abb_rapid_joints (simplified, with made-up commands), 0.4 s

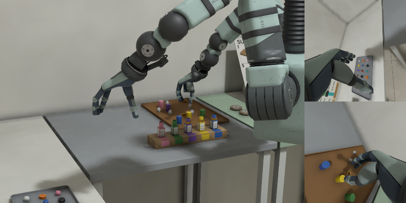R joints 149 39 -10 111 14 9 -23, 491 -425 886, -1 1 -100, 94 -33 -1, 31, tips 13 17 105, 20 61 106, 5 61 105, -8 34 55. L joints 170 -13 -36 129 -34 -11 -11, 433 287 1054, 0 0 -100, -100 0 0, 81, tips 13 10 103, 18 -89 104, 3 -89 105, -11 -90 102. Torso joints 680. Base. Camera -109 1373 1444, 36 -89 -29, -92 -38 0
T_ROB_R: MoveAbsJ [149.4,39.1,-10.0,111.0,14.3,9.3,-23.0], v10, fine, tool0;
T_ROB_R: g_MoveTo 30.9;
T_ROB_R: Set_thumb [12.6,17.3,105.0];
T_ROB_R: Set_index [19.5,60.9,105.6];
T_ROB_R: Set_middle [4.7,60.7,105.2];
T_ROB_R: Set_ring [-8.3,33.6,55.4];
T_ROB_L: MoveAbsJ [169.9,-12.7,-35.8,129.3,-34.2,-11.1,-11.2], v10, fine, tool0;
T_ROB_L: g_MoveTo 80.6;
T_ROB_L: Set_thumb [12.6,10.3,103.3];
T_ROB_L: Set_index [17.7,-89.0,104.3];
T_ROB_L: Set_middle [3.4,-89.5,105.3];
T_ROB_L: Set_ring [-10.6,-90.1,102.1];
Set_torso [679.9];
Set_base [0.0,0.0,0.0];

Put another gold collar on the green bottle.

T_ROB_R: MoveAbsJ [141.5,45.0,-11.7,99.3,4.3,4.2,-36.5], v150, fine, tool0;
T_ROB_R: Set_thumb [12.2,16.8,105.0];
T_ROB_R: Set_index [19.5,61.1,105.6];
T_ROB_R: Set_middle [4.7,60.6,105.3];
T_ROB_R: Set_ring [-8.3,33.6,54.8];
T_ROB_L: MoveAbsJ [169.9,-12.7,-35.9,129.4,-34.2,-11.1,-11.3], v10, fine, tool0;
Set_base [0.0,0.1,0.0];
